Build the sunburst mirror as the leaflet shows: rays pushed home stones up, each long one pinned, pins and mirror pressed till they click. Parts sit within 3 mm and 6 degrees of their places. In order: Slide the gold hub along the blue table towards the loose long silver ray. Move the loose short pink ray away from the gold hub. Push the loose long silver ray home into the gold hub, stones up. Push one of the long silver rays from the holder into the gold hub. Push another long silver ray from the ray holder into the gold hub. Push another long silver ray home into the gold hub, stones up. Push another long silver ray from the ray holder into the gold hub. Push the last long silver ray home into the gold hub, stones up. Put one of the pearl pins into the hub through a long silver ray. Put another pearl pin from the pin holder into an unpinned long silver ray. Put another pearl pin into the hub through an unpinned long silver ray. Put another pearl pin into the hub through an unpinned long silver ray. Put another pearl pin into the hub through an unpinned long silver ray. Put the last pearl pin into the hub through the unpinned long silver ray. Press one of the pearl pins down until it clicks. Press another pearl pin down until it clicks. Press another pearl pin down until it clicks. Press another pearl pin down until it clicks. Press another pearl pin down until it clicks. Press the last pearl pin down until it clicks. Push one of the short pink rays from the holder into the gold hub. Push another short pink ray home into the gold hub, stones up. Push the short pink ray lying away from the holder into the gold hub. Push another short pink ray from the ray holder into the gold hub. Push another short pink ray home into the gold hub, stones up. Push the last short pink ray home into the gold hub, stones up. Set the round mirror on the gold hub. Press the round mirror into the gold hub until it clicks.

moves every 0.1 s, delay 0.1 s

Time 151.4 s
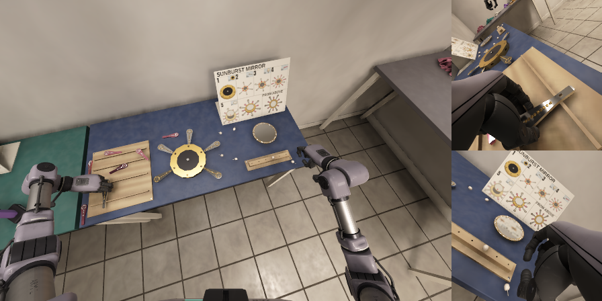C566 R586663315496599513473486595004t515533608i522560610m505543574r489540566l473538560e603640207 L348692279500600500402500478026t515474625i522433626m505433626r489460566l473462559e376616224 E500566

Lt500498500i500502500m500502499
Lt501492498i500502499m500504498
Lt501488497i500503498m500505498r500500497l500500497
Li500504498m500505498
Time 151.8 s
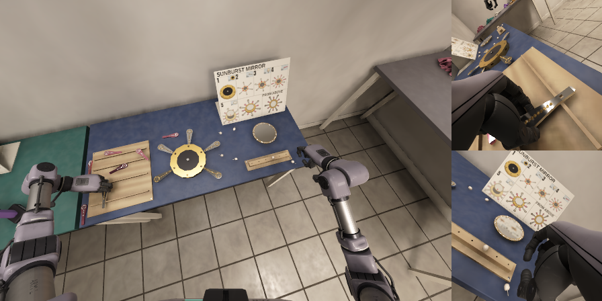C566 R586663315496599513473486595004t515533608i522560610m505543574r489540566l473538560e603640207 L348692279500600500402500478024t515475625i522436626m505435626r489460566l473462559e376616224 E500566

Li500505499m500506498r500500497
Lr500500497l500500498
Ll500500498
Lr500500497l500500498
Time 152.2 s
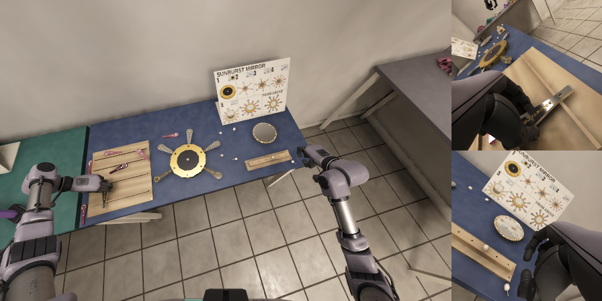C566 R586663315496599513473486595004t515533608i522560610m505543574r489540566l473538560e603640207 L348692279500600500402500478023t515473624i522436626m505435626r489460562l473462556e376616224 E500566

Lr500499497l500499498
L500499500
L500493500r500499498l500499498
L500485500
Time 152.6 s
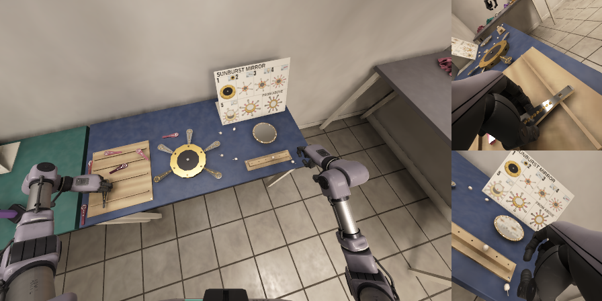C566 R586663315496599513473486595004t515533608i522560610m505543574r489540566l473538560e603640207 L348692279500600500402500478023t515474624i522436626m505435626r488459558l473462553e376616224 E500566

L500479500499499500500r500499498l500499498
L502476500497498501500
L510483500490496503500
L517492500483493506500
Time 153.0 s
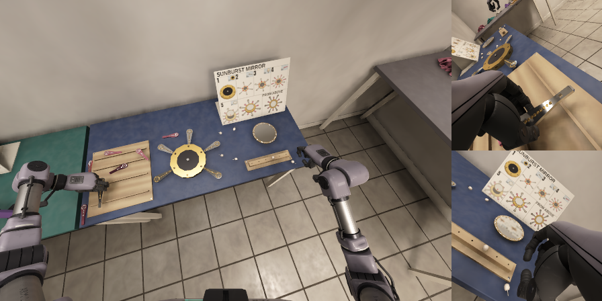C566 R586663315496599513473486595004t515533608i522560610m505543574r489540566l473538560e603640207 L348684279499600498403498477023t515474624i522436626m505435626r488458556l472461551e372612218 E500566

L523495503478488510500
L524494504476483514500
L524495505478479516500
L525496505481475517500
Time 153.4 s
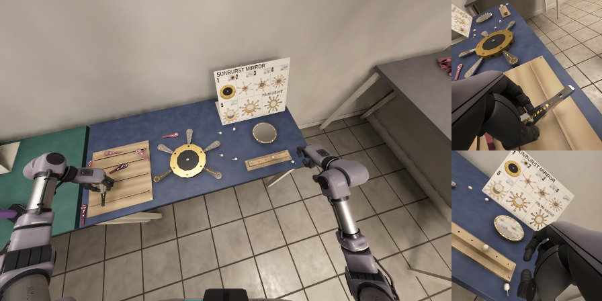C566 R586663315496599513473486595004t515533608i522560610m505543574r489540566l473538560e603640207 L356680279488593466410476464023t515474624i522436626m505435626r488458556l472461551e375617219 E500566

L527498504484472517500
L528500503486470518500
L528503500489469518500
L528504496492468519500
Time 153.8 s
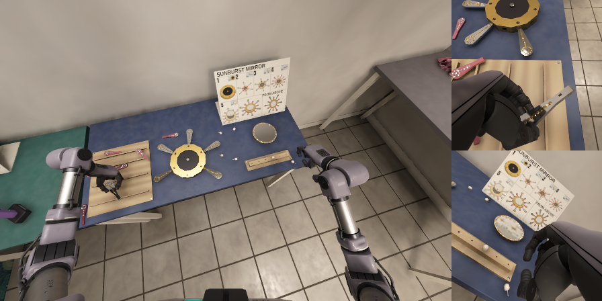C566 R586663315496599513473486595004t515533608i522560610m505543574r489540566l473538560e603640207 L368679280486577438440444443023t515474624i522436626m505435626r488458556l472461551e383626222 E500566

L527504492496469521500
L526502489501470522500
L524499488506471521500
L522497487509471521500
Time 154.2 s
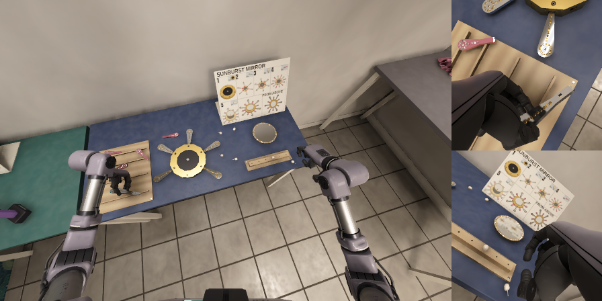C566 R586663315496599513473486595004t515533608i522560610m505543574r489540566l473538560e603640207 L380680277495570429491429430023t515473624i522436626m505435626r488458556l472461551e391634215 E500566

L521498487512470519500
L519499488514470516500
L515499489515469514500
L513501490515468512500
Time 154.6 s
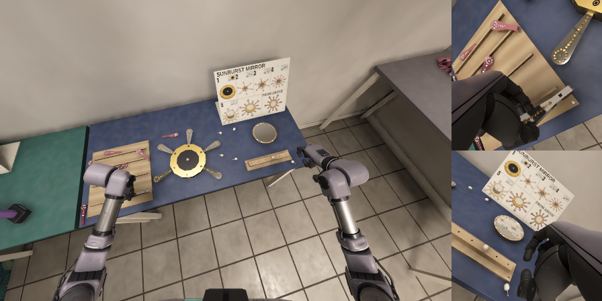C566 R586663315496599513473486595004t515533608i522560610m505543574r489540566l473538560e603640207 L390679272503581442543447427023t515473624i522436626m505435626r488458556l472461551e399640202 E500566

L511503489515469511500
L510505488516468511500
L509506487515468510500
L508506486515467509500
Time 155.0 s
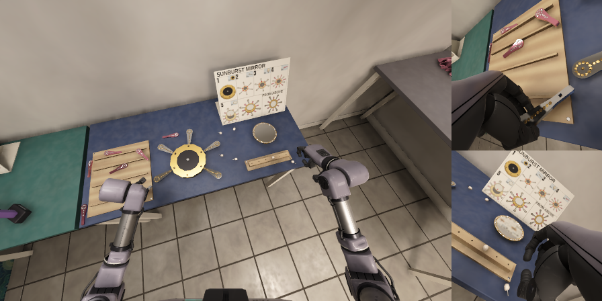C566 R586663315496599513473486595004t515533608i522560610m505543574r489540566l473538560e603640207 L395680268509594467582474449023t515473624i522436626m505435626r488458556l472461551e413647191 E500566

L508506485515468510500
L507506484514470510500
L506504486511477508500
L504501491507485506500
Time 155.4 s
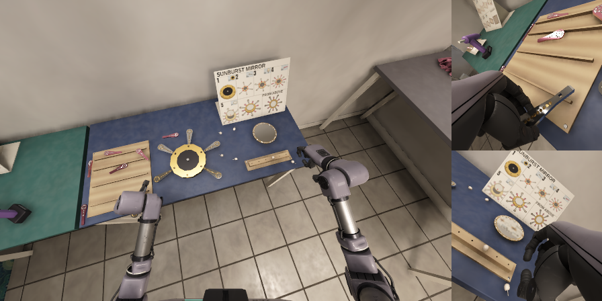C566 R586663315496599513473486595004t515533608i522560610m505543574r489540566l473538560e603640207 L399683263505600493599494490023t515473624i522436626m505435626r488458556l472461551e431650184 E500566

L502500496504493503500t499491498i500506498l500499500
L501500499501498501500
hold
hold
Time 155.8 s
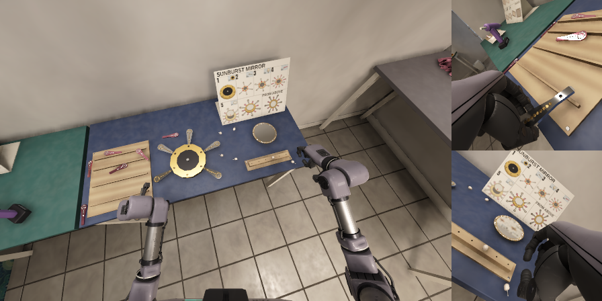C566 R586663315496599513473486595004t515533608i522560610m505543574r489540566l473538560e603640207 L400683260500600500600500504023t514474624i522437625m505435626r488458556l472460551e437650181 E500566

B500499500
Lt502490498i500504499m500505499 B502493500
B505481500
L502501501 B509468501
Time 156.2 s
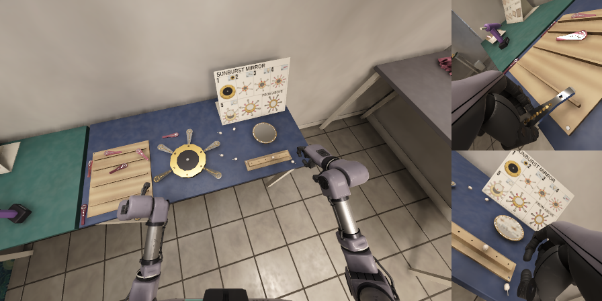C566 R586663315496599513473486595004t515533608i522560610m505543574r489540566l473538560e604640207 L400683260500600500600500504023t514474624i522437625m505435626r488458556l472460551e438650182 E500566

B512456501
B515448501
B516442501
B516442502
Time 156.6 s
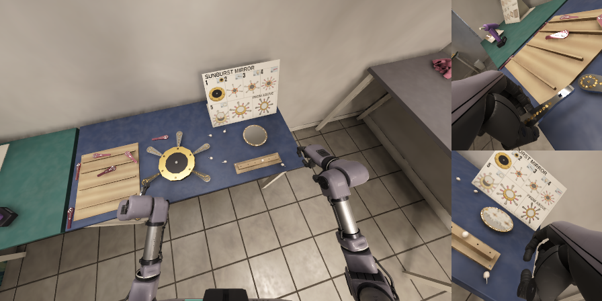C566 R591664313496599513475486596004t515533608i522560610m505543574r489540566l473538560e607640205 L404684260500600500600500503023t514474624i522437625m505435626r488458556l472460551e440651181 E500566

L500500500 B515444502
B514450501
B512459501
B508472501
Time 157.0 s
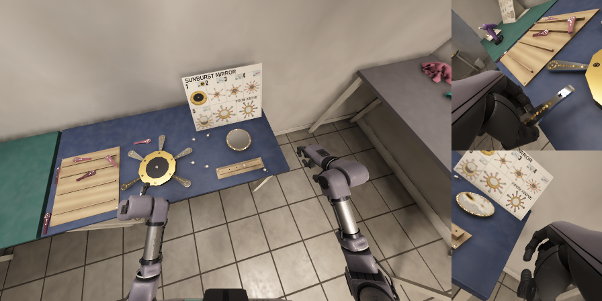C566 R593662313497599513475486596004t515533608i522560610m505543574r489540566l473538560e608639205 L406683261500600500600500502023t514474624i522437625m505435626r488458556l472460551e442649182 E500566

B504484500
hold
hold
hold
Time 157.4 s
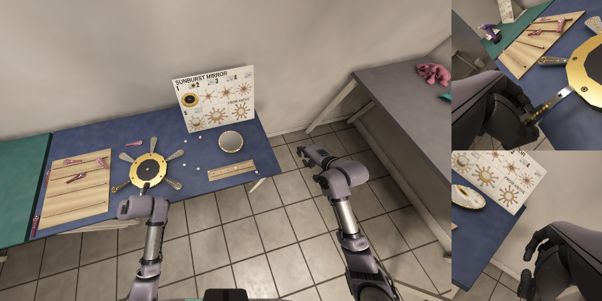C566 R591663312497599513476486596004t515533608i522560610m505543574r489540566l473538560e605640204 L404684262500600500600500502023t514474624i522437625m505435626r488458556l472460551e439650182 E500566

hold
hold
hold
hold
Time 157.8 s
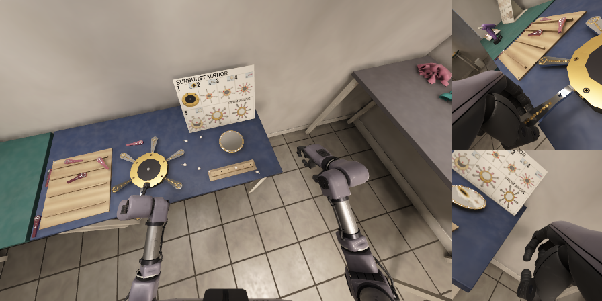C566 R591663312497599513476486596004t515533608i522560610m505543574r489540566l473538560e606640204 L404684262500600500600500502023t514474624i522437625m505435626r488458556l472460551e439650182 E500566

L500505500499500500500
L499512500499500499500
L499517501498500499500
L499519501498500499500
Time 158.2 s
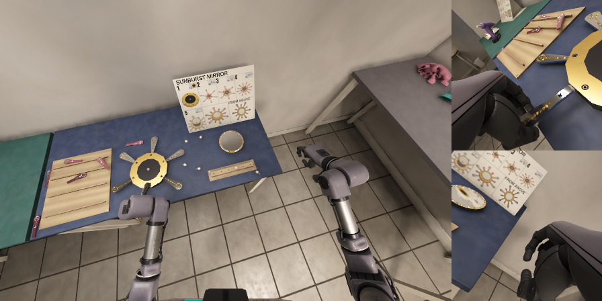C566 R591663312497599513476486596004t515533608i522560610m505543574r489540566l473538560e606640204 L403687262501600498600499502023t514474624i522437625m505435626r488458556l472460551e438650182 E500566

L500517501
L500513500
L500507500
hold
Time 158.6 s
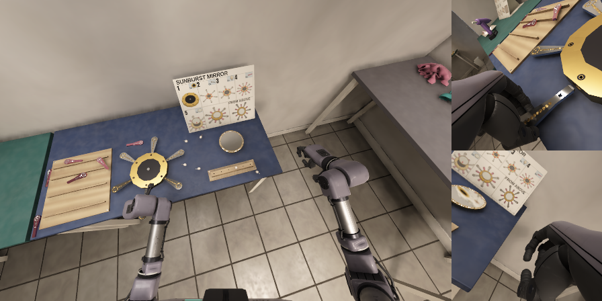C566 R591663312497599513476486596004t515533608i522560610m505543574r489540566l473538560e606640204 L403694262501600497600499502023t514474624i522437625m505435626r488458556l472460551e439650183 E500566

hold
Lt502490498m500505498
hold
L499500502499500500500
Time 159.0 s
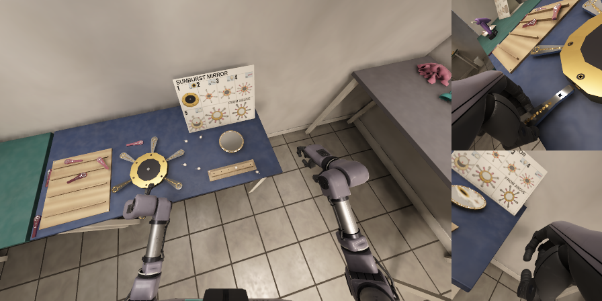C566 R591663312497599513476486596004t515533608i522560610m505543574r489540566l473538560e606640204 L403694262501600497600499502023t515474624i522437625m505435626r488458556l472460551e439650183 E500566

L499500503
hold
hold
L500500500
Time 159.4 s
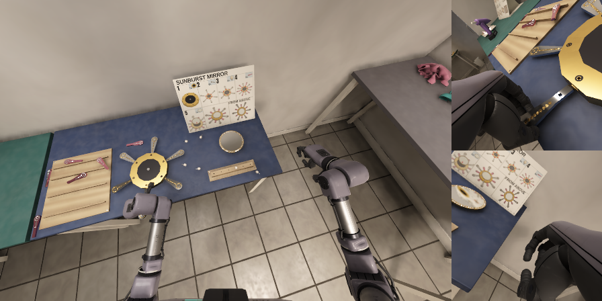C566 R591663312497599513476486596004t515533608i522560610m505543574r489540566l473538560e606640204 L403694263501600496600499502023t515474624i522437625m505435626r488458556l472460551e438651184 E500566

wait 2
L500501500
L500501500499501500500
hold
L500500500500500500500
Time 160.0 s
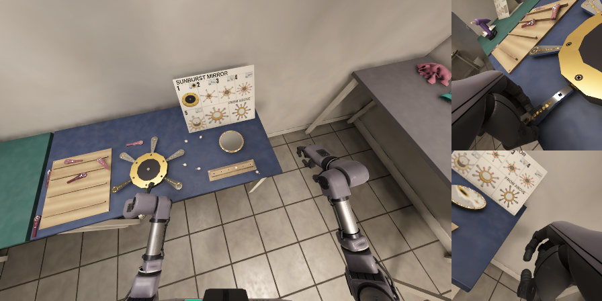C566 R591663312497599513476486596004t515533608i522560610m505543574r489540566l473538560e606640204 L403694263501600496600499501023t515474624i522437625m505435626r488458556l472460551e438651184 E500566

hold
hold
L500499500
L500499500501499499500
hold
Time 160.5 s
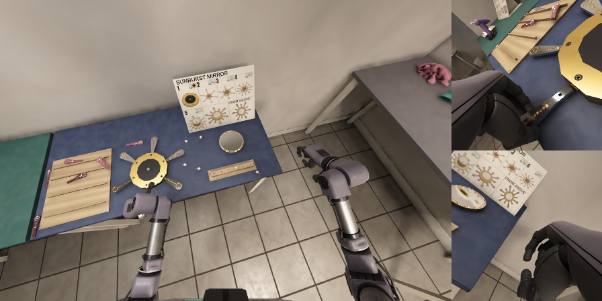C566 R591663312497599513476486596004t515533608i522560610m505543574r489540566l473538560e606640204 L403694263501600496600499501023t515474624i522437625m505435626r488458556l472460551e438651184 E500566

L500500500500500500500
hold
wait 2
L500500501
L500500502
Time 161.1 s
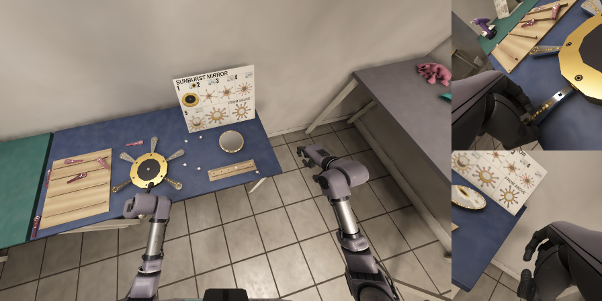C566 R591663312497599513476486596004t515533608i522560610m505543574r489540566l473538560e606640204 L403694263502600496600498502023t515474624i522437625m505435626r488458556l472460551e438651184 E500566

L500500503
L500500503
L500500504
L500500504
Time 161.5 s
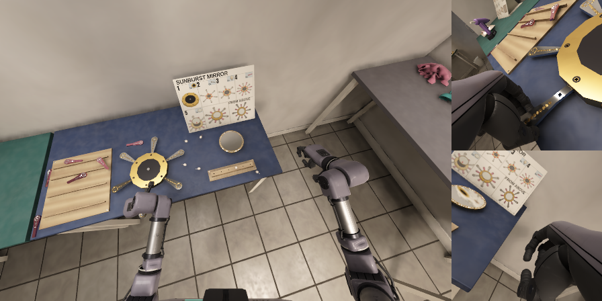C566 R591663312497599513476486596004t515533608i522560610m505543574r489540566l473538560e606640204 L403694264502600496600498502023t515474624i522437625m505435626r488458556l472460551e438651185 E500566

L499500505
L499500505
L499500505
L500500505
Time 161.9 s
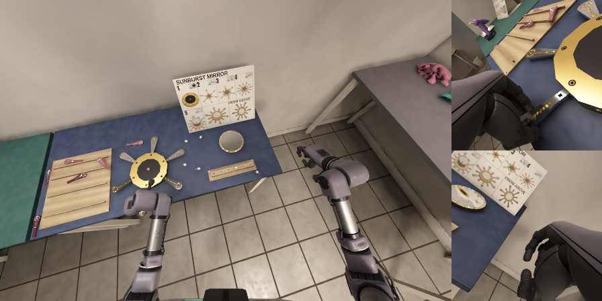C566 R591663312497599513476486596004t515533608i522560610m505543574r489540566l473538560e606640204 L403694266502600496600498502023t515474624i522437625m505435626r488458556l472460551e438651187 E500566

L500500506
L500500506
L499500505t500490498
L499500504
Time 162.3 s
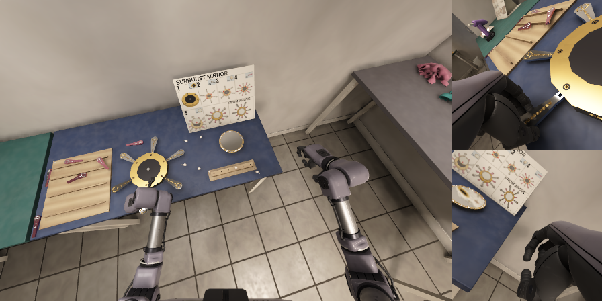C566 R591663312497599513476486596004t515533608i522560610m505543574r489540566l473538560e606640204 L403694269502600496600498502023t515474624i522437625m505435626r488458556l472460551e438652190 E500566

L500499505
L500499506
L500500506
L499500505
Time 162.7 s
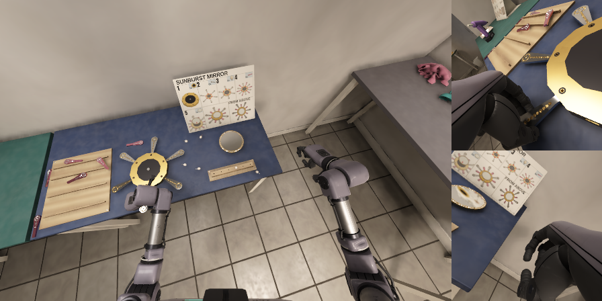C566 R591663312497599513476486596004t515533608i522560610m505543574r489540566l473538560e606640204 L403694271502600496600498502023t514474624i522437625m505435626r488458556l472460551e438652192 E500566

L500500504
L500500503
L500500502
hold
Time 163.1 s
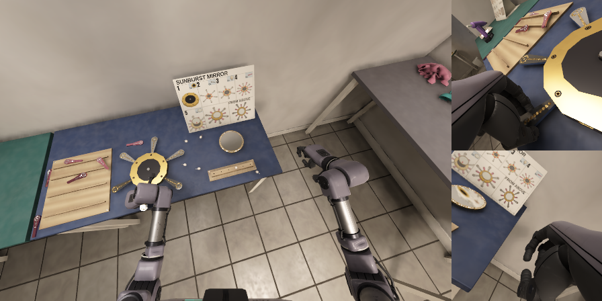C566 R591663312497599513476486596004t515533608i522560610m505543574r489540566l473538560e606640204 L403694272502600496600498502023t514474624i522437625m505435626r488458556l472460551e438653194 E500566

L500500500
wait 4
Lt502490498
Lt501494499i500502499m500503499
Lt500499500i500501500m500501500
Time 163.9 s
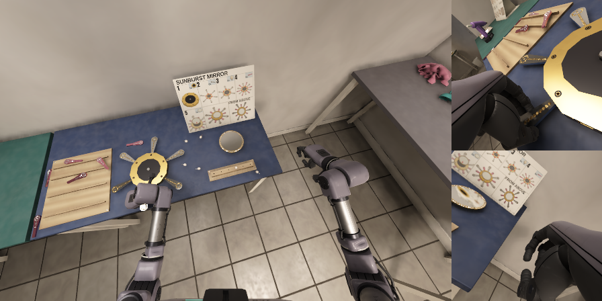C566 R591663312497599513476486596004t515533608i522560610m505543574r489540566l473538560e606640204 L403694272502600496600498502023t514474624i522437625m505435626r488458556l472460551e438653194 E500566

Lt500501500i500499500m500499500
hold
Lt500501500i500499500m500499500
Li500498500m500499500
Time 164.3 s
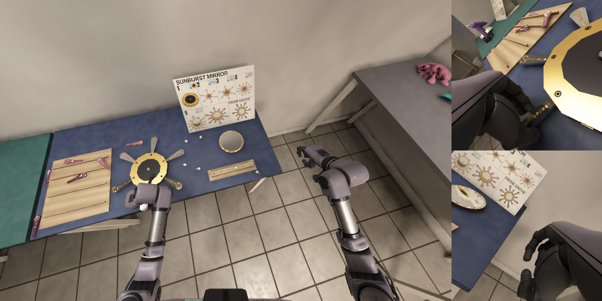C566 R591663312497599513476486596004t515533608i522560610m505543574r489540566l473538560e606640204 L403694272502600496600498502026t514476625i522436625m505434626r488458556l472460551e438653194 E500566

Lt500504500i500495500m500496500
Li501493500m500495500r500502504l500502504
Lt501502500m500496499r500503506l500501504
Lt501499500r500502508l500501504
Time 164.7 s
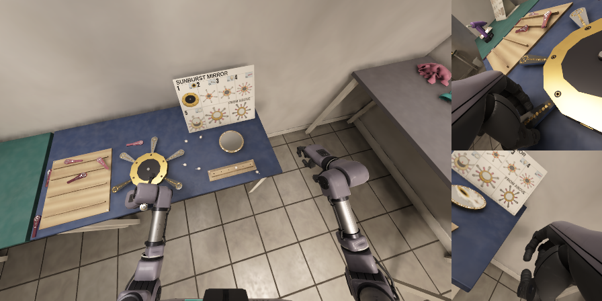C566 R591663312497599513476486596004t515533608i522560610m505543574r489540566l473538560e606640204 L403694272502600496600498502033t514479625i522431625m505430626r488458557l472460552e438653194 E500566

Ll500501504
Lr500500504l500501504
L499497500l500501503
L500492500
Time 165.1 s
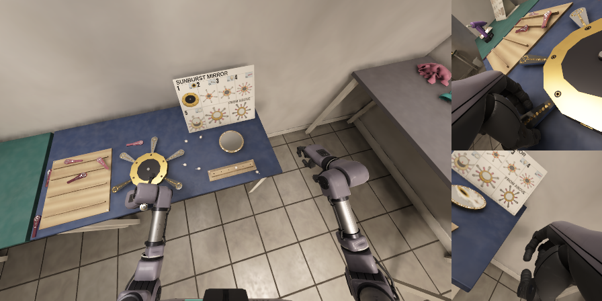C566 R591663312497599513476486596004t515533608i522560610m505543574r489540566l473538560e606640204 L403694272502600496600498502034t515478625i523428625m505429625r489460565l473462558e438653194 E500566

L500486500
L500478500
L500475500
L500480500
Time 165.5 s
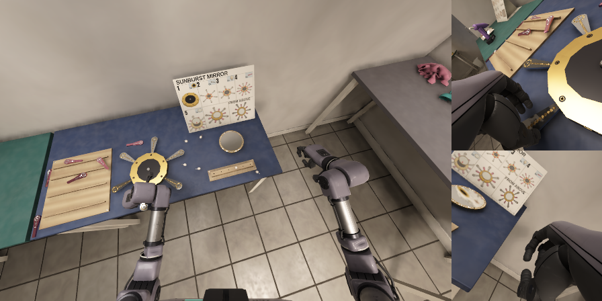C566 R591663312497599513476486596004t515533608i522560610m505543574r489540566l473538560e606640204 L402688272502600496600498502034t515478625i523428625m505429625r489460566l473462559e438653194 E500566

L500489500
L500495500
hold
hold
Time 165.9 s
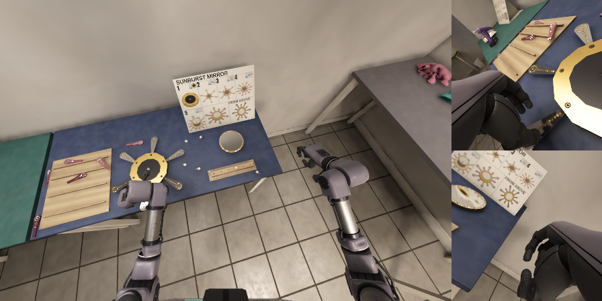C566 R591663312497599513476486596004t515533608i522560610m505543574r489540566l473538560e606640204 L402682272502600496600498502034t515478625i523428625m505429625r489460566l473462559e437653195 E500566

R500506499497504503500t500499500i500501500 L501499504500505501500
R500513497494508508500t500495500i500504500 L503496509500512501500
R501523494490514514500 L505492516501522502500
R502532491487520521500 L508489523501530503500
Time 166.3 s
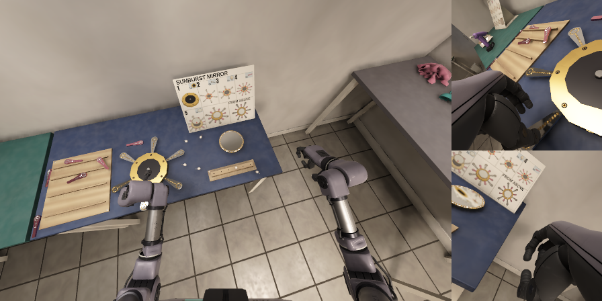C566 R591666311492599510482489598006t515532608i522562610m505543574r489540566l473538560e605640204 L403681274501600496600499493034t515478625i523428625m505429625r489460566l473462559e438653195 E500566

R502536489487522524500 L509488526502535503500
R502536489489522524500 L510487528502538502500
R501528491493517519500 L510486528503538502500
R501517494496510512500 L509486528504537501500
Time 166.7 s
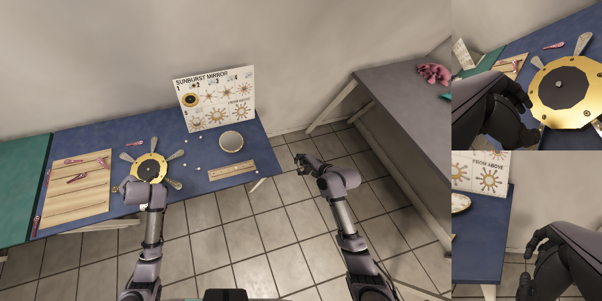C566 R590681306459591499514507599011t515528608i522564610m505543574r489540566l473538560e606640200 L407676285495600499584503445034t515478625i523428625m505429625r489460566l473462559e438653194 E500566

R501508497498505506500 L509487528504538501500
L509487528503538501500
L509486528503538500500
L509486528504538499500
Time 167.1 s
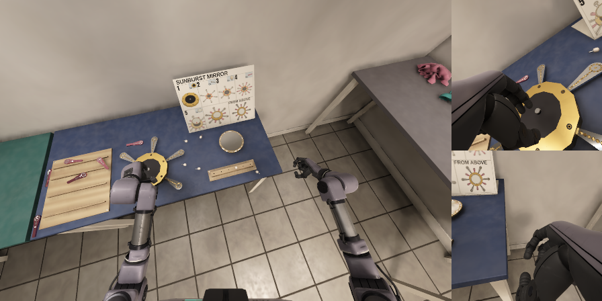C566 R590685305449586500523513597011t515528608i522564610m505543574r489540566l473538560e606639198 L411671298494600506541508409034t515478625i523428625m505429625r489460566l473462559e426651196 E500566

L508487526504536498500
L507488525503534498500
L505491518502524498500
L503494511502515498500
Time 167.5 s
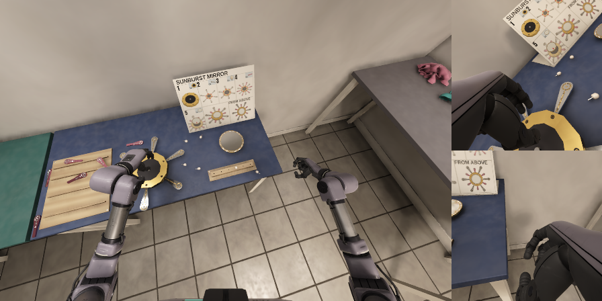C566 R590685305449586500523513597011t515528608i522564610m505543574r489540566l473538560e606639198 L415665310500599513487513402034t515478625i523428625m505429625r489460566l473462559e405643202 E500566

L502498505501508499500
hold
hold
hold
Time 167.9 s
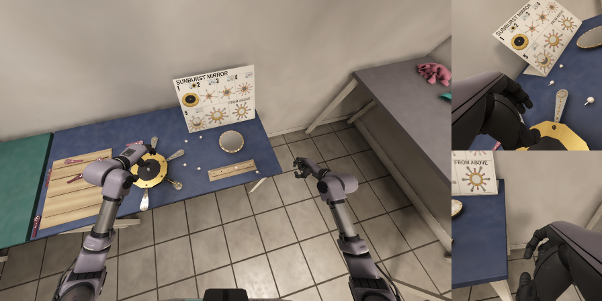C566 R590685305449586500522513597011t515528608i522564610m505543574r489540566l473538560e606639198 L416663313503599514473514405034t515478625i523428625m505429625r489460566l473462559e400640205 E500566

hold
hold
hold
R499500500
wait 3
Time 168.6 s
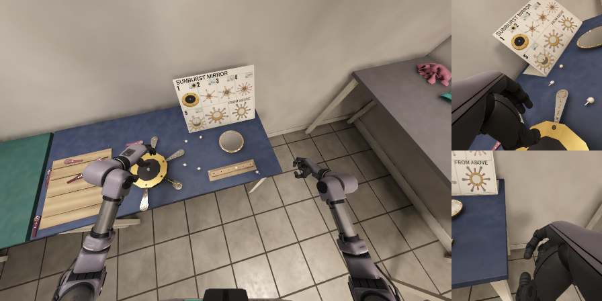C566 R590685305449586500522513597011t515528608i522564610m505543574r489540566l473538560e606639198 L416663313504599514474514405034t515478625i523428625m505429625r489460566l473462559e400640205 E500566

B500502501
B500509503
B501518506
B502528510
R498501501 B502537514
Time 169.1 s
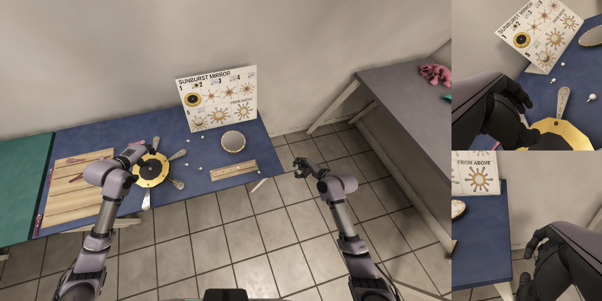C566 R587684304449586501523513596011t515528608i522564610m505543574r489540566l473538560e601638198 L412662314504599514473514405034t515478625i523428625m505429625r489460566l473462559e395638206 E500566

B502544516
B502551518
B502556521
B502561523
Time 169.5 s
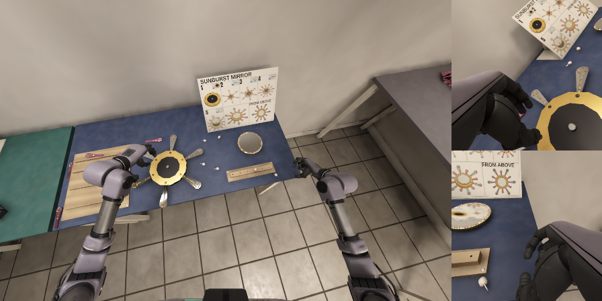C566 R583685308449586499520513597011t515528608i522564610m505543574r489540566l473538560e601639202 L408663312503599514476514404034t515478625i523428625m505429625r489460566l473462559e394639204 E500566

B502565524
B503568524
B503569525
B502567524
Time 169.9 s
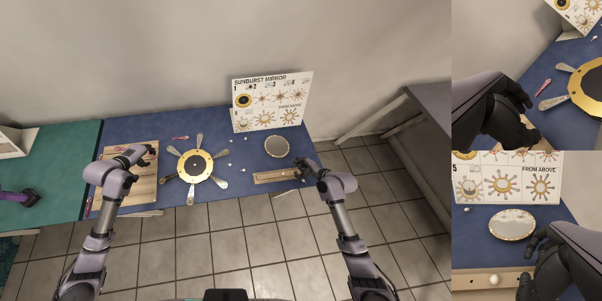C567 R583687308449586499520513597011t515528608i522564610m505543574r489540566l473538560e602641202 L409665312503599514476514404034t515478625i523428625m505429625r489460566l473462559e395642204 E500566

B502566524
B502561523
R502499500 B502558522
B502551519
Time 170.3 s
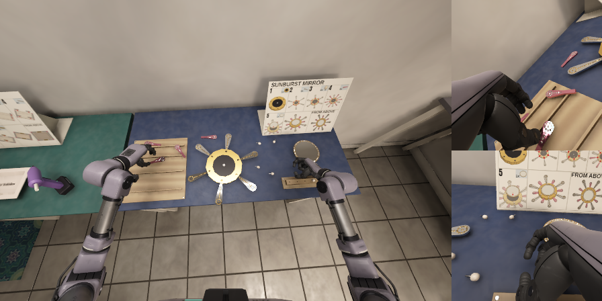C566 R579685303449586499521513597011t515528608i522564610m505543574r489540566l473538560e597639197 L405663308503599514475514404034t515478625i523428625m505429625r489460566l473462559e391639200 E500566

B502546516
B502538513
B501528510
B501519508
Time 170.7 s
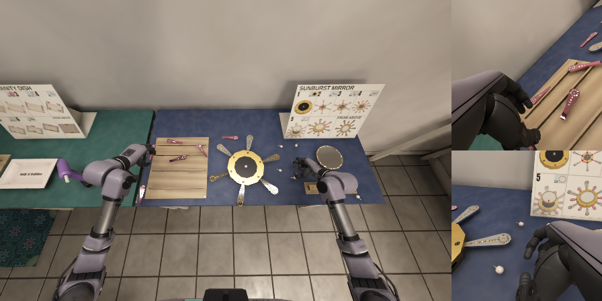C566 R587684304449586500522513597011t515528608i522564610m505543574r489540566l473538560e604638198 L412662310503599514474514404034t515478625i523428625m505429625r489460566l473462559e398638202 E500566

B501510504
hold
hold
hold
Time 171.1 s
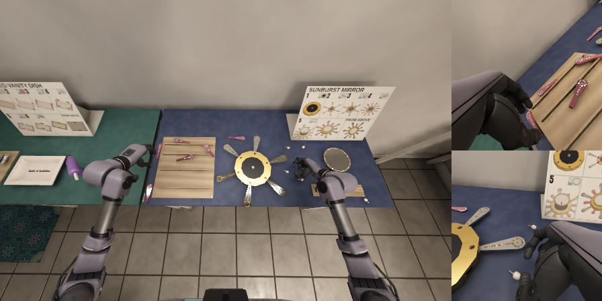C566 R588685311449586500521513597011t515528608i522564610m505543574r489540566l473538560e606639205 L414663317503599514475514404034t515478625i523428625m505429625r489460566l473462559e400640209 E500566

hold
hold
hold
R496508500500503500500
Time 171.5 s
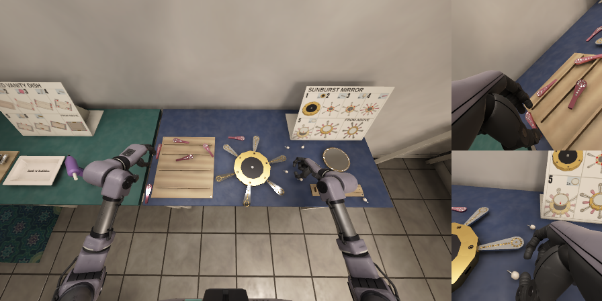C566 R588685311449586500521513597011t515528608i522564610m505543574r489540566l473538560e606639205 L414663317503599514475514404034t515478625i523428625m505429625r489460566l473462559e400640209 E500566

R491516501500507500500
R487522501500509500500
R489524501501509500500
R494522501501506500500
